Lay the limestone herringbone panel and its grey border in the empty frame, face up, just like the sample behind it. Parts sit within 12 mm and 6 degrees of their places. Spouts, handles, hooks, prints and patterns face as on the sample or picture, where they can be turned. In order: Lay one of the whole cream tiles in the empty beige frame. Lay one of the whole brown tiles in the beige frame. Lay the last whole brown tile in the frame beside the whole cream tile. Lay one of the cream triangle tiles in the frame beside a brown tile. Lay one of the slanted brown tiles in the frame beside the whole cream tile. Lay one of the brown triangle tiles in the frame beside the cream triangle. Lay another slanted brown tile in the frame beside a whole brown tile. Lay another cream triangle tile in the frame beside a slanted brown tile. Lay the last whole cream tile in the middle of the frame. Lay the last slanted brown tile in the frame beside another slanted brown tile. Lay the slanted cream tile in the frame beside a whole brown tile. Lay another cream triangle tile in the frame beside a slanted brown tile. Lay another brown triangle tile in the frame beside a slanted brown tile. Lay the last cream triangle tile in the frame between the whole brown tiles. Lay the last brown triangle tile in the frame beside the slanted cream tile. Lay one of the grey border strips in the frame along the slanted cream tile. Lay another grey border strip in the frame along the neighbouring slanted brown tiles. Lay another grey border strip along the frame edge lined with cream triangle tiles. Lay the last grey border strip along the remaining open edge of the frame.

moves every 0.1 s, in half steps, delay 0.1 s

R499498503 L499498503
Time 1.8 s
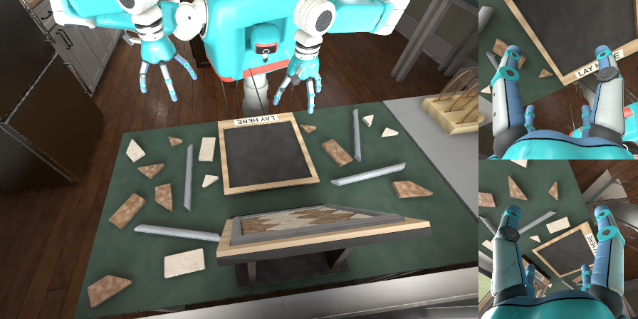C554 R444588385501600500593499537126t500427623i572500623m500572623r428500623e382550419 L537604387500600500407500463126t500573623i573500623m500427623r427500623e596565426

Li502500499r498500499
Li508500496r492500496
R500496500 L500498500i514500492r486500492
Li519500488r481500488
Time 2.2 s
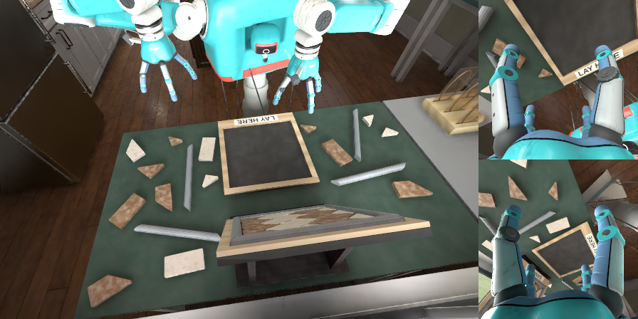C554 R444588385501600500593499537126t500427623i572500623m500572623r428500623e382549419 L537604387500600500407500463126t500573623i576500621m500427623r424500621e596565426

Li516500489r484500489
Li511500492r489500492
Li506500495r494500495
hold
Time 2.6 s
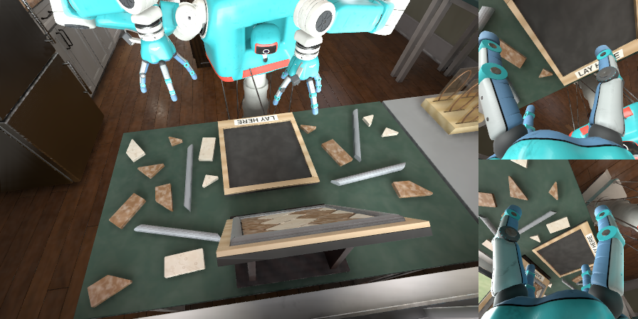C554 R444588385501600500593499537126t500427623i572500623m500572623r428500623e382550419 L537604387500600500407500463126t500573623i594500610m500427623r406500610e596565426

hold
Ri502500499r498500499 Li501500500r499500500
Ri509500496r491500496
Ri512500494r488500494
Ri520500488r480500488
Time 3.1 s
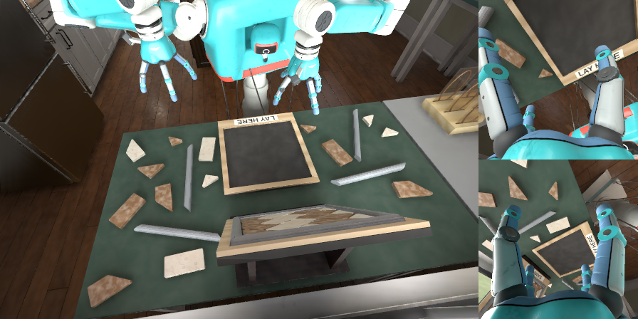C554 R444588385501600500593499537126t500427623i577500622m500572623r423500622e382550419 L537604387500600500407500463126t500573623i597500608m500427623r403500608e596565426

hold
Ri512500491r488500491
Ri506500495r494500495
hold
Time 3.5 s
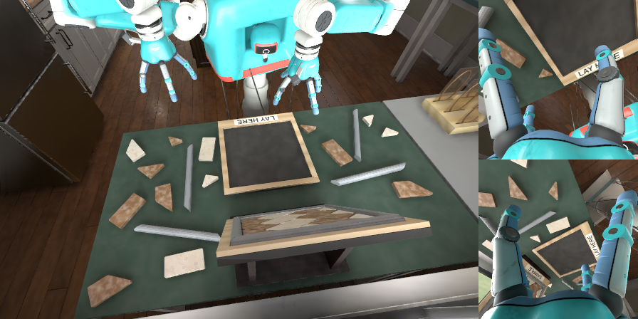C554 R444588385501600500593499537126t500427623i595500610m500572623r405500610e382550419 L537604387500600500407500463126t500573623i596500609m500427623r404500609e596565426

hold
B500500497
B500500488
B500500475
L497496504 B500499462
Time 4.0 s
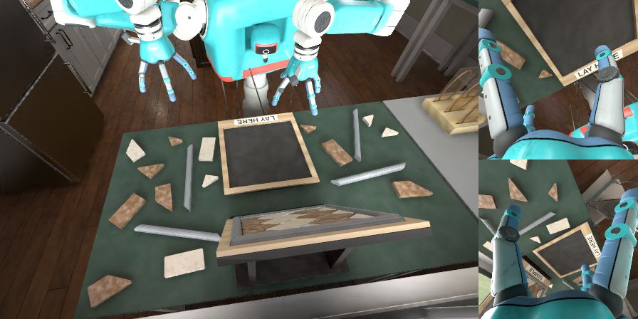C554 R442588386501600500594499535126t500427623i596500609m500572623r404500609e381550420 L536604386500600500406500465126t500573623i596500609m500427623r404500609e596565425

R497498504 B500498453
L497498499 B500497444
R500498500 B500495436
R499498503 B501494430
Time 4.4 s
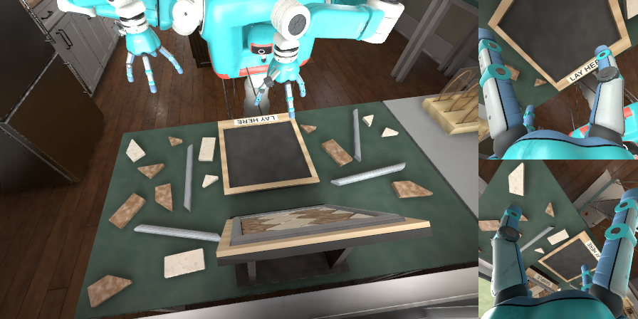C554 R429588398501600500598499521126t500427623i596500609m500572623r404500609e375549439 L521604384500600500402500480126t500573623i596500609m500427623r404500609e588565415

B501491428
R500498500 L500498500 B500489426
B500487428
B500484429
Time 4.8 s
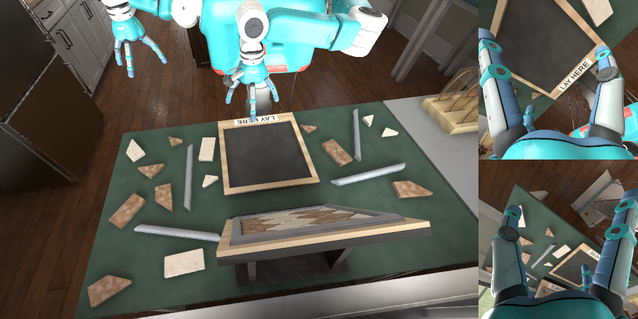C554 R413588418501600500600499498126t500427623i596500609m500572623r404500609e370547471 L500604384500600500400500502126t500573623i596500609m500427623r404500609e572565399

B500482433
B500480438
B501478443
B502476451
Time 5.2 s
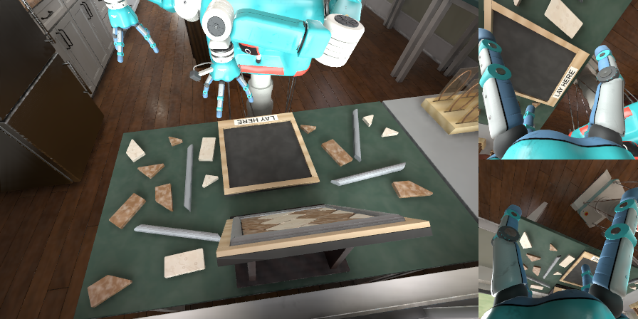C554 R404588438501600500598499479126t500427623i596500609m500572623r404500609e372547500 L482603388500600500402500521126t500573623i596500609m500427623r404500609e554565388

B503474462
R499498498 B504473474
B504472489
B508471500
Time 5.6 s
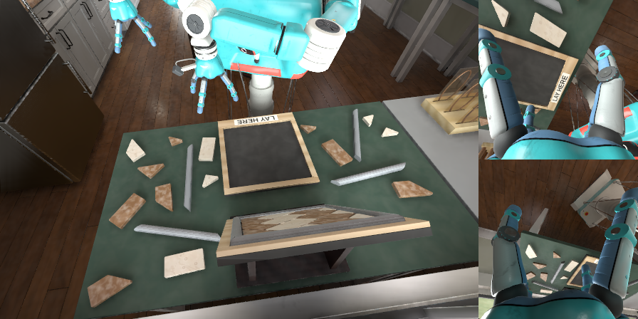C554 R400588450501600499595499468126t500427623i596500609m500572623r404500609e375548517 L472604391500600500405500532126t500573623i596500609m500427623r404500609e543565383

L503496501 B519471503
R500498500 B534471515
B547472520
B553473521
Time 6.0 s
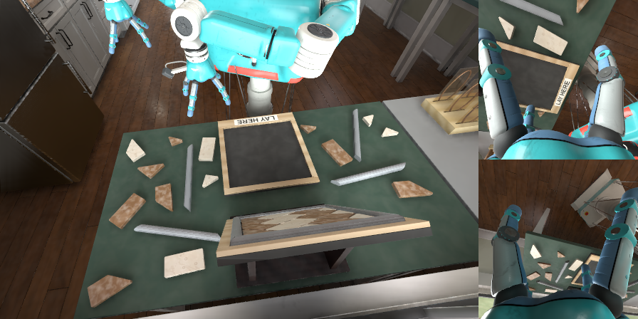C554 R396588445500600499594499465126t500427623i596500609m500572623r404500609e374549514 L466603384500600499406500535126t500573623i596500609m500427623r404500609e537565375

R499498498 B553474521
L504494507 B548475522
B537475523
B521475523
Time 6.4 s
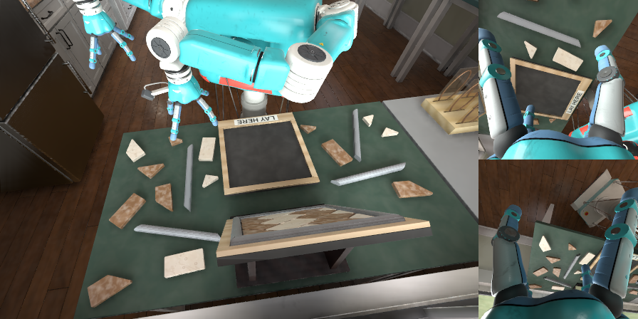C554 R388588425501600500594499465126t500427623i596500609m500572623r404500609e366550495 L458604364500600500407500535126t500573623i596500609m500427623r404500609e529565356

B509475526
B504476528
B503477522
B503478529
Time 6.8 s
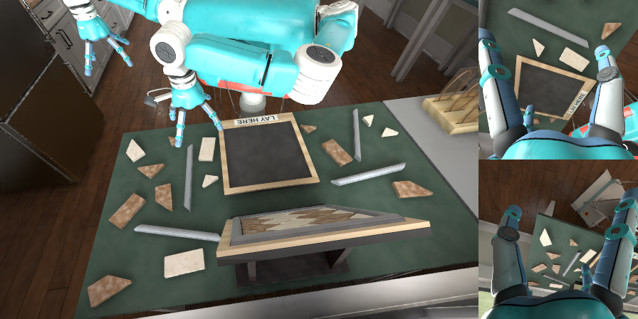C554 R389588418500600499595499470126t500427623i596500609m500572623r404500609e362550484 L462603360500600500405500530126t500573623i596500609m500427623r404500609e532565353

B503479539
L503498501 B502480545
R502498499 B502481551
B502483555
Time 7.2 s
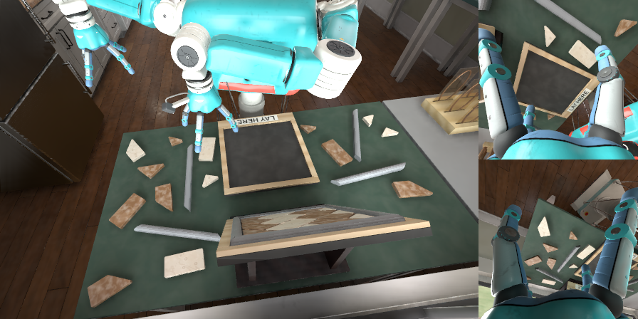C554 R394588403501600500599499483126t500427623i596500609m500572623r404500609e359550467 L475603356500600500401500517126t500573623i596500609m500427623r404500609e543565358

B503484562
R502498499 B503486569
L502498499 B503488575
B503490578
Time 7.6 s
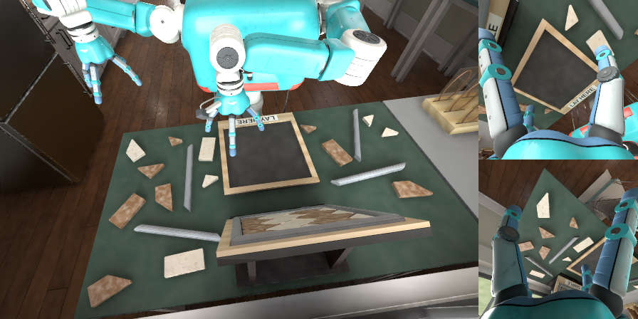C554 R405588383501600500600499503126t500427623i596500609m500572623r404500609e357551440 L493603354500600500400500497126t500573623i596500609m500427623r404500609e559565368

B504492578
B504494580
R501498497 B503496582
L503498501 B502498580
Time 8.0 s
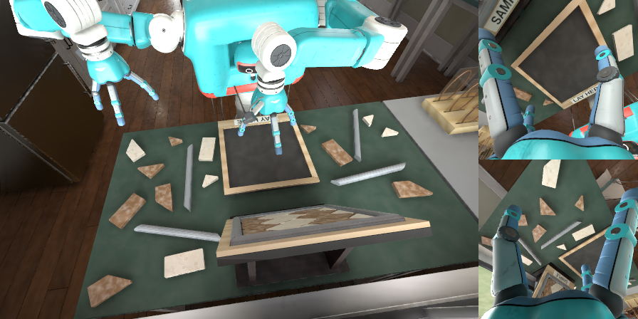C554 R422588363501600500597499526126t500427623i596500609m500572623r404500609e363551407 L515604354500600500403500474126t500573623i596500609m500427623r404500609e576565383

B502501574
B502503569
B502505565
R501498502 B501507559
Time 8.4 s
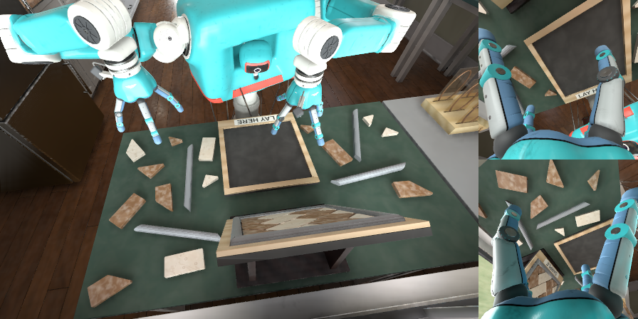C554 R443588347501600500589499546126t500427623i596500609m500572623r404500609e376552376 L536603359500600500411500454126t500573623i596500609m500427623r404500609e589565401

B501509550
B501511542
L499498498 B501513532
R498498501 L497498499 B500514523
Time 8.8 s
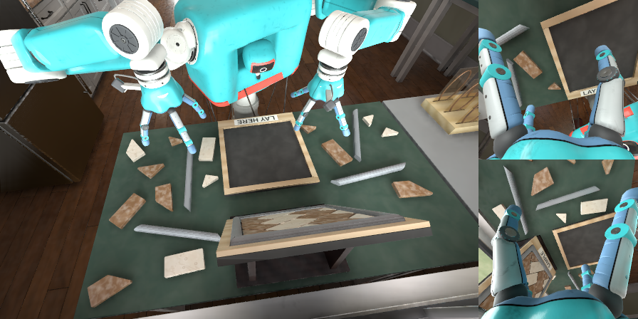C554 R458588339501600500581499558126t500427623i596500609m500572623r404500609e389552357 L548604364500600500419500442126t500573623i596500609m500427623r404500609e595565415

B501515516
R494496505
L500498500
hold
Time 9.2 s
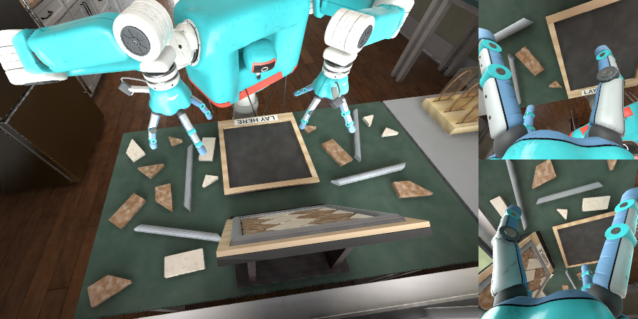C554 R462588338501600500579500561126t500427623i596500609m500572623r404500609e392550353 L551604366500600500421500439126t500573623i596500609m500427623r404500609e596565420

hold
hold
hold
hold
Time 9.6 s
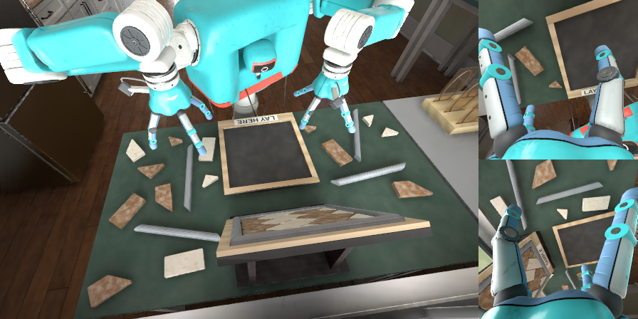C554 R462588338501600500579499561126t500427623i596500609m500572623r404500609e392550353 L551604366500600500421500439126t500573623i596500609m500427623r404500609e596565419

hold
B500500500
hold
hold
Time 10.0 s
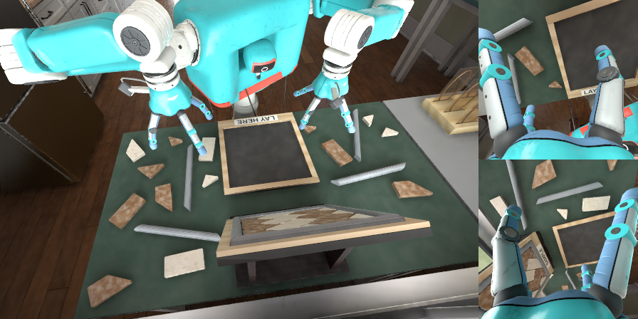C554 R461588338501600500579499561126t500427623i596500609m500572623r404500609e392550353 L551604366500600500421500439126t500573623i596500609m500427623r404500609e596565420

hold
R500498500
R498498501t500504500m500496500 L500500500t500496500m500504500
R496502497500498500500t500512500m500488500 L506508503500502500500t500488500m500512500e506494503
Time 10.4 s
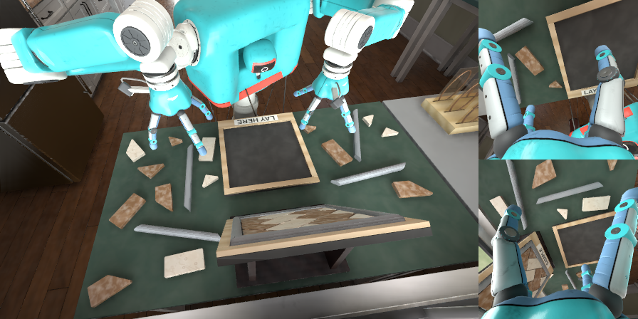C554 R462588338501600500579499561126t500427623i596500609m500572623r404500609e392550353 L551604366500600500421500439126t500573623i596500609m500427623r404500609e596565420

R496510488500492500500t500512500 L518524504500504500500t500488500m500512500e520496512
R494528467500480500500t500510500m500490500e498494505 L540550508500508500500t500490500m500511500e535516520
R488546443500468500500t500507500m500490500 L559574510500512500500t500493500m500511500
R483558423500458500500t500506500m500489500 L568588510500514500500t500494500m500511500
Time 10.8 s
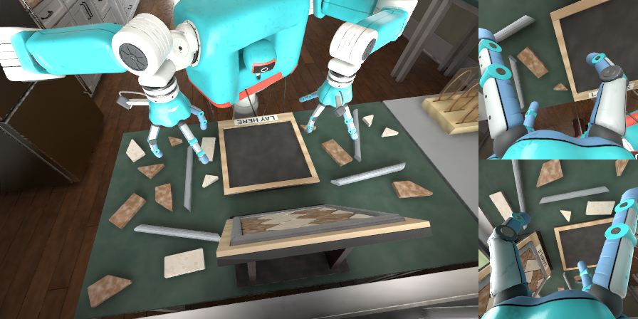C554 R460593332501600500572499569106t500441623i596500609m500560624r404500609e392549354 L557612367501600500418501442105t500559623i596500609m500441623r404500609e600566422

R479570412500452500500t500505500m500489500 L571598511500516500500t500495500m500511500
R476576406499448498500t500506500m500489500 L568600510500516500500t500495500m500511500
R476578406497446499500t500506500m500489500 L565596512500514500500t500494500m500511500
R479584407498446501500t500507500m500490500 L548570509500510500500t500492500m500506500
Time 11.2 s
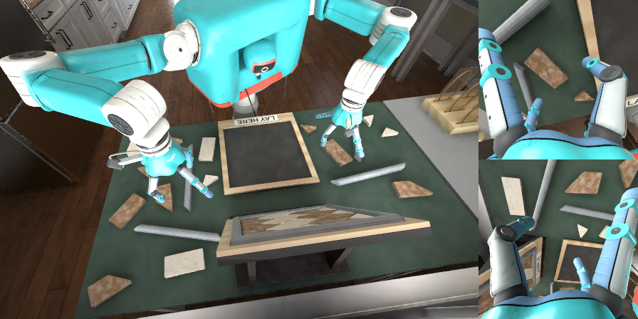C554 R456609313501600501542499591086t500448624i596500609m500547624r404500609e393558349 L572634369500600500412501452086t500553624i596500609m500454624r404500609e610578429

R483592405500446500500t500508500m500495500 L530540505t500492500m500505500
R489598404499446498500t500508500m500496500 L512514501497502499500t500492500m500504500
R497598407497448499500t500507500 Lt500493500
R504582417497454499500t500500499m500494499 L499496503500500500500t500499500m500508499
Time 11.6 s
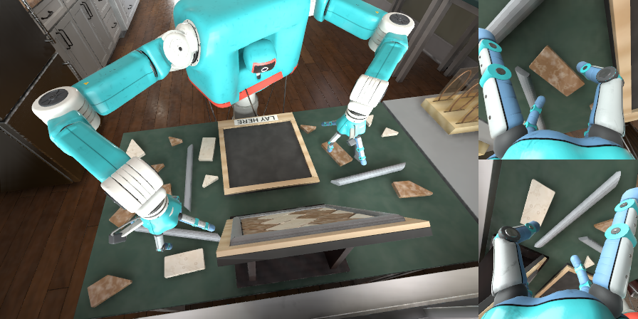C554 R453630292501600501503499600070t500457624i596500609m500540624r404500609e398576342 L578642370500600500410500456070t500543624i596500609m500460624r404500609e613583433

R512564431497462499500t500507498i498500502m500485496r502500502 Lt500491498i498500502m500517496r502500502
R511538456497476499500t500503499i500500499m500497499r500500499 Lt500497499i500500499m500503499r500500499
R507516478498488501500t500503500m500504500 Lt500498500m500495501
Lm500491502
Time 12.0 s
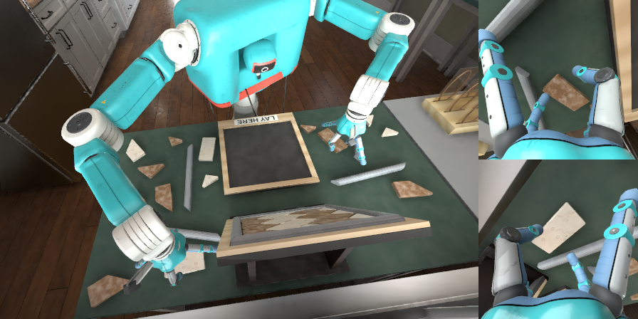C554 R455642280501600501480499598055t500462622i595500610m500530621r405500610e409587336 L578642370500600500410500456053t500537623i595500610m500471621r405500610e613583433

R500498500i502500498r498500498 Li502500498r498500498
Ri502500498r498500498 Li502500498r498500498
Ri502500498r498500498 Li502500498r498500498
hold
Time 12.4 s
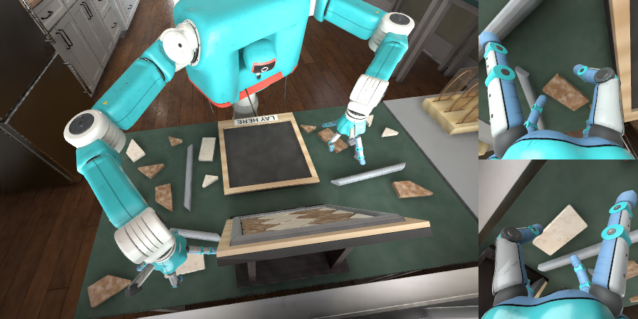C554 R455643279500600500479500598063t500461623i593500611m500538623r407500611e410588336 L578642370500600500410500456063t500539623i593500611m500462623r407500611e613583433

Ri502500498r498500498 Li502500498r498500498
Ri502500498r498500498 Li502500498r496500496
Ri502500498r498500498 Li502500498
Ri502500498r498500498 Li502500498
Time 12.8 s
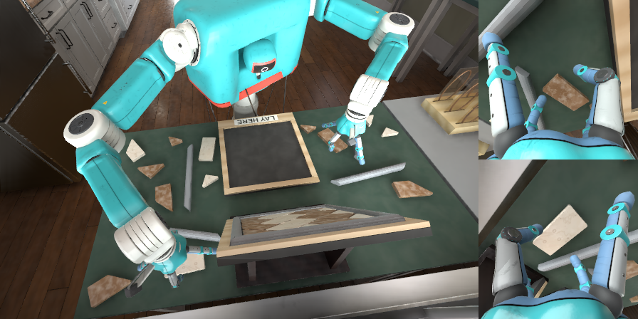C554 R455643279500600500479500598063t500461623i591500613m500538623r409500613e410588336 L578642370500600500410500456063t500539623i591500613m500462623r408500612e613583433

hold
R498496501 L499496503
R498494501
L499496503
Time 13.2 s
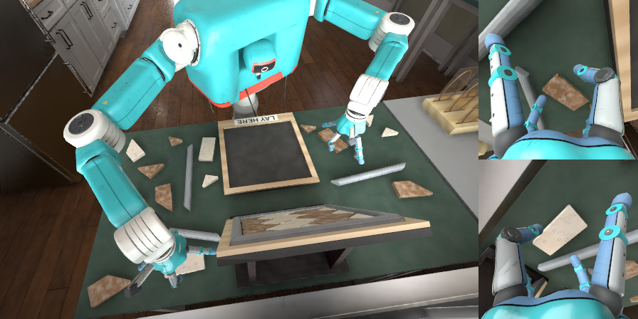C554 R455643279500600500479500598063t500461623i590500614m500538623r410500614e410588336 L578642370500600500410500456063t500539623i590500614m500462623r408500612e613583433

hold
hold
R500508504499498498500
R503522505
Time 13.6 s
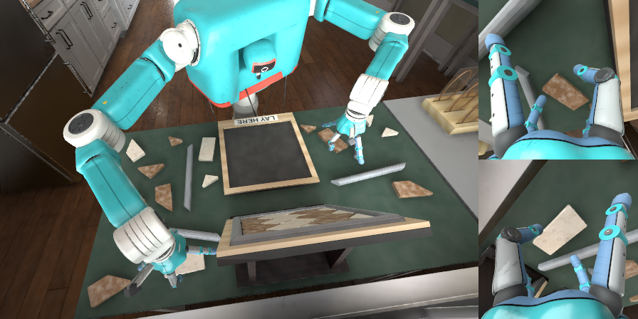C554 R455642279501600500479500598063t500461623i590500614m500538623r410500614e410588336 L578642370500600500410500456063t500539623i590500614m500462623r408500612e613583433

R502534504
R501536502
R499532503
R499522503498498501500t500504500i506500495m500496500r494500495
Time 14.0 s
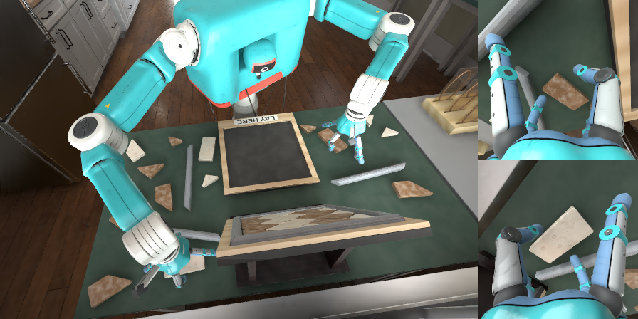C554 R455650279501600500478500598063t500461623i590500614m500538623r410500614e410591336 L578642370500600500410500456063t500539623i590500614m500462623r408500612e613583433

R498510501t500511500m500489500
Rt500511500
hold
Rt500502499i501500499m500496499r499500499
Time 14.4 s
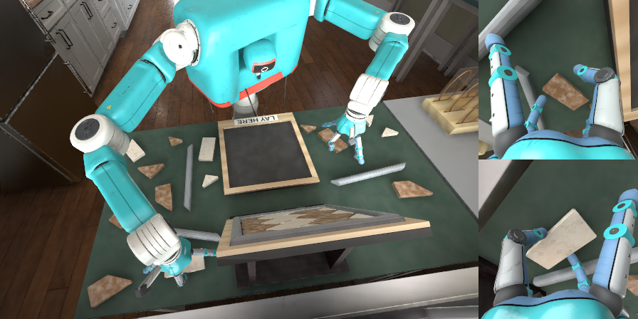C554 R455653279501600499477501597049t500470623i595500610m500532623r405500610e410592336 L578642370500600500410500456063t500539623i590500614m500462623r408500612e613583433

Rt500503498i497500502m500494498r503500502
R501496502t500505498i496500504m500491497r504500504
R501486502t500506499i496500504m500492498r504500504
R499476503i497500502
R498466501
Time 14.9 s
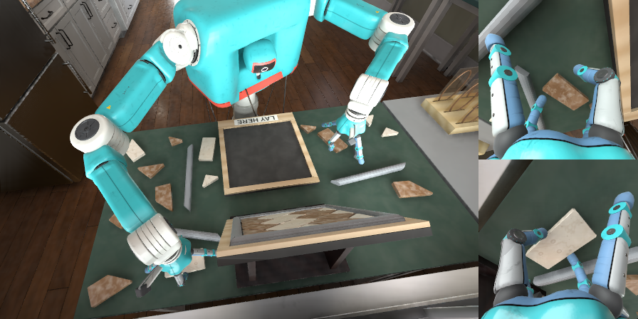C554 R455652279501600499477501597048t500469623i591500613m500531623r409500613e410592336 L578642370500600500410500456063t500539623i590500614m500462623r408500612e613583433

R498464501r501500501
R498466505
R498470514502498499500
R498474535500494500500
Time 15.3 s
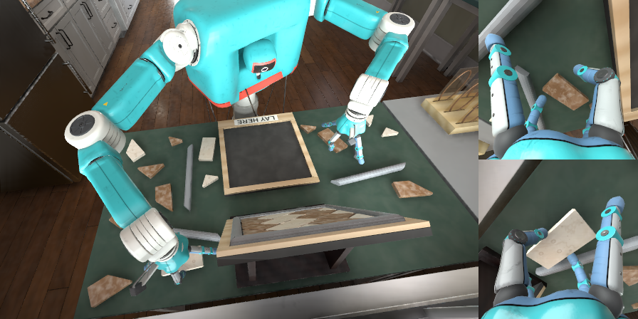C554 R455646280501600499477501597048t500470623i585500617m500531623r411500615e409589336 L578642370500600500410500456063t500539623i590500614m500462623r408500612e613583433

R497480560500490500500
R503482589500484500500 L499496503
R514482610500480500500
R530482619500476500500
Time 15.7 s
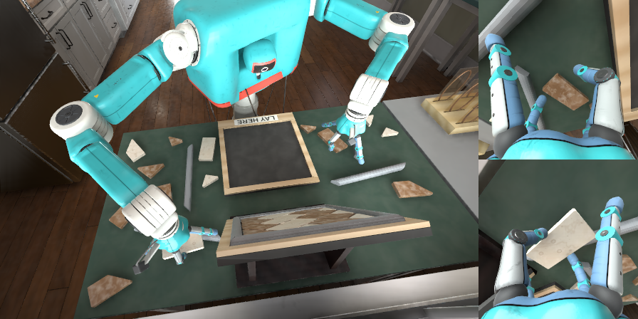C554 R455642292501600499470501595048t500470623i585500617m500531623r411500615e401584341 L578642370500600500410500456063t500539623i590500614m500462623r408500612e613583433

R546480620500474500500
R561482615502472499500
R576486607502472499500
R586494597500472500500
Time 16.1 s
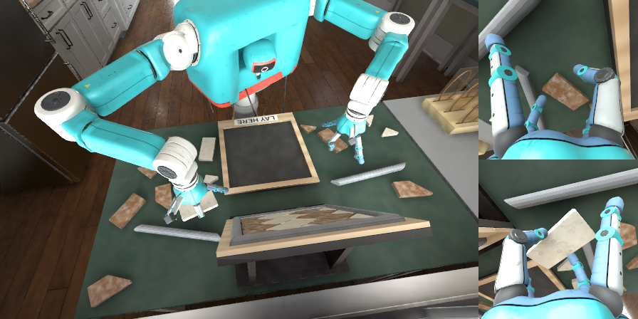C554 R463639315501600499454501589048t500470623i585500617m500531623r411500615e396580344 L578642370500600500410500456063t500539623i590500614m500462623r408500612e613583433

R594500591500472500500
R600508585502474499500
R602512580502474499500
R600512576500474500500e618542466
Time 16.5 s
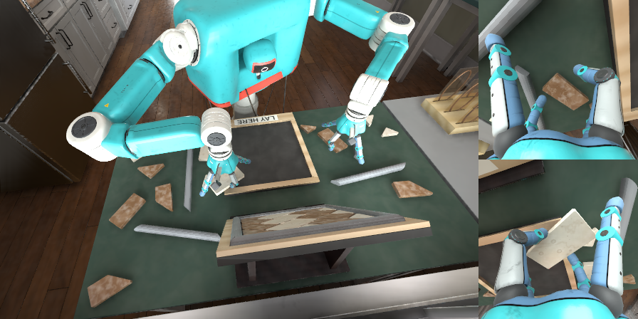C554 R485639338501600500435501576048t500470623i585500617m500531623r411500615e412593336 L578642370500600500410500456063t500539623i590500614m500462623r408500612e613583433

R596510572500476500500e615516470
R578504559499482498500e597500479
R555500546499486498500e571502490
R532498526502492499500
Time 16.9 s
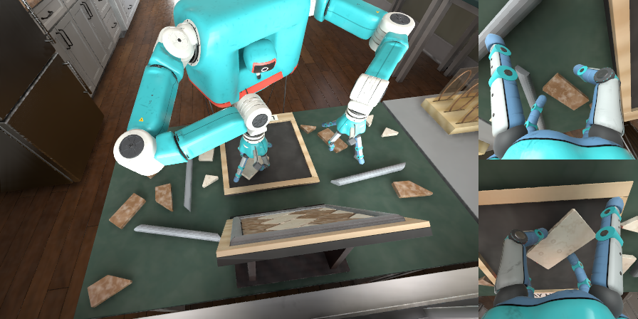C554 R505642353501600500423501563048t500470623i585500617m500531623r411500615e437598330 L578642370500600500410500456063t500539623i590500614m500462623r408500612e613583433

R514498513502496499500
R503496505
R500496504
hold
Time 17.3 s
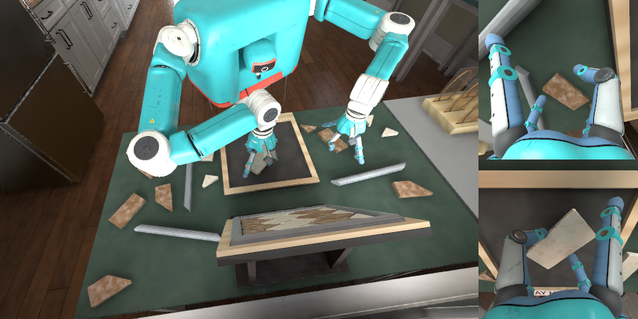C554 R509642357501600500420501560048t500470623i585500617m500531623r411500615e443599329 L578642370500600500410500456063t500539623i590500614m500462623r408500612e613583433

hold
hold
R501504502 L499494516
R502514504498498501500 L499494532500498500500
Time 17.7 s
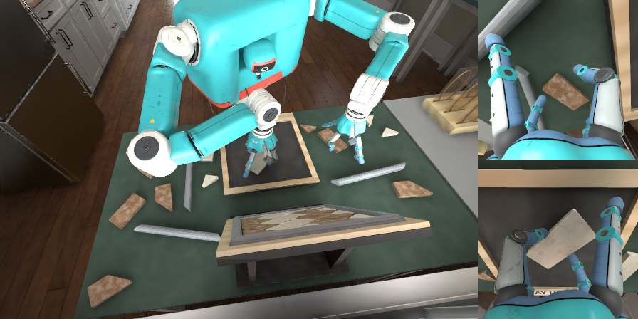C554 R510642357502600500420501560048t500470623i585500617m500531623r411500615e443599329 L578642370500600500410500456063t500539623i590500614m500462623r408500612e613583433

R500518504 L498496548500496500500
R499518503 L496496558499494498500
R498516501 L498498553
R498510501 L499500541500498500500
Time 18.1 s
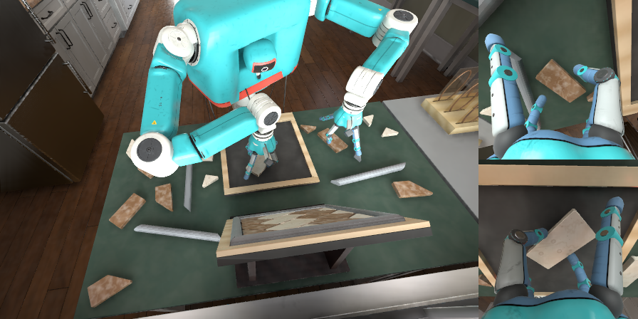C554 R510647358501600500419501559048t500470623i585500617m500531623r411500615e443601330 L578641379501600500412501453063t500539623i590500614m500462623r408500612e618583439

R498504501 L498500522
R500502500t500504499i503500498m500494499
Rt500501500i501500499m500498500
Rt500499500i501500500m500501500
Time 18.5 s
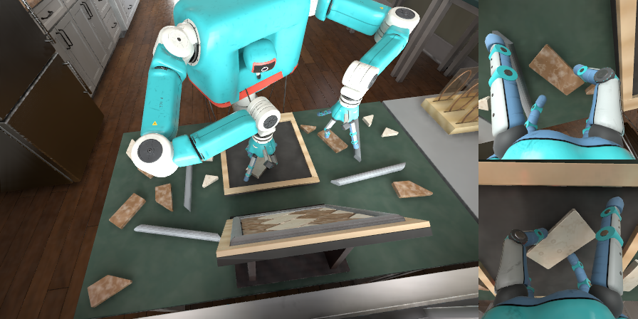C554 R510649357501600500419501559048t500470623i585500617m500531623r411500615e442603331 L578642384501600499412501452063t500539623i590500614m500462623r408500612e621583442

Rt500498500m500502500
R499498503t500497500m500503500
Rt500497500
Rt500497500i502500499r498500499
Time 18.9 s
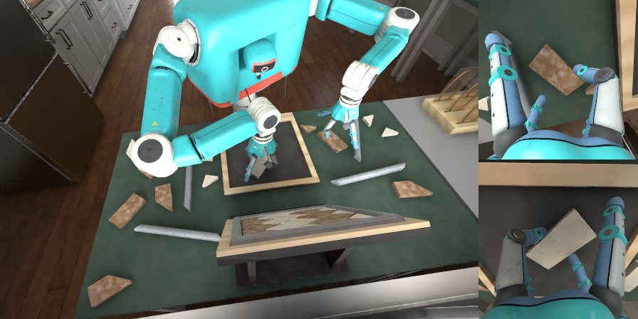C554 R510649357501600499420501559052t500468624i585500617m500533623r411500615e442603331 L577642384501600500412501452063t500539623i590500614m500462623r408500612e621583442

Ri506500495r496500496
Ri508500494
Rr494500495
R498496501i506500495r493500494
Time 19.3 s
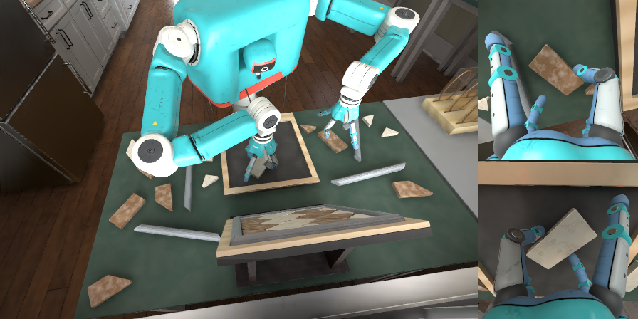C554 R510649358501600500419501559056t500465624i589500614m500535623r410500614e442603331 L577642384501600500412501452063t500539623i590500614m500462623r408500612e621583442

R498490501r495500495
R498482501i502500498
R496476500500502500500i503500497r497500497
R489476497500504500500t500497500m500504500
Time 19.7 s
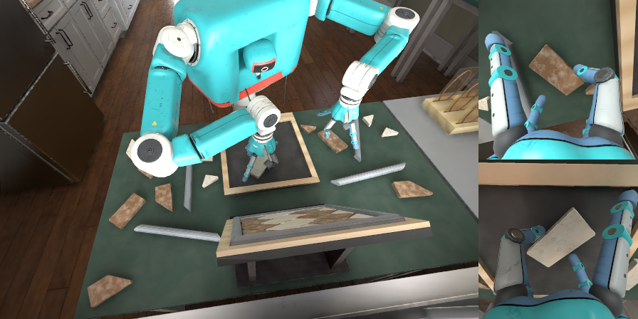C554 R510647358501600499419501559057t500465624i594500611m500535623r407500612e443602330 L577642384501600500412501452063t500539623i590500614m500462623r408500612e621583442

R470478491500510500500t500488500m500512500r495500495
R449480484502516499500t500481500i502500498m500520500r497500497
R423482472502526499500t500475500m500526500r497500497 L499496503
R400482464502536499500t500480499m500522499
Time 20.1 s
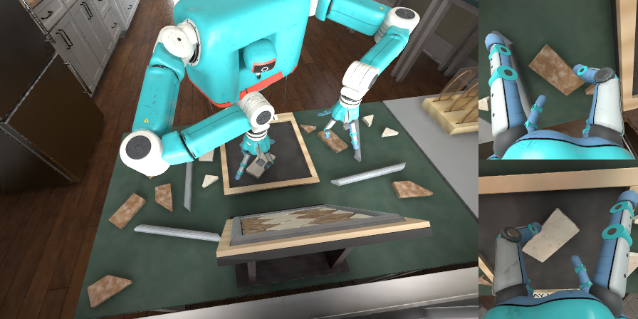C554 R504643355502600500424501565076t500455624i594500611m500544624r407500611e435598330 L578642384501600500412501452063t500539623i590500614m500462623r408500612e621583442

R384480459502542499500t500487499m500514499
R376480456501542497500i502500498
R376482456501542497500
R379484457500542500500
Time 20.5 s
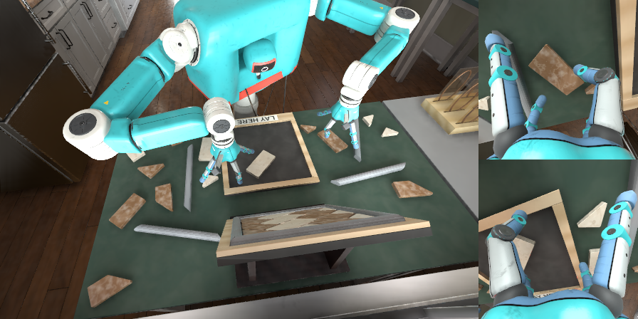C554 R480640346503600501447501585117t500435623i593500612m500565623r408500612e406584337 L578642384501600500412501452063t500539623i590500614m500462623r408500612e621583442

R379488457500542500500i502500498
R379494457502542499500
R378500455501544497500i502500498e505348574
R376504452499544498500i502500498
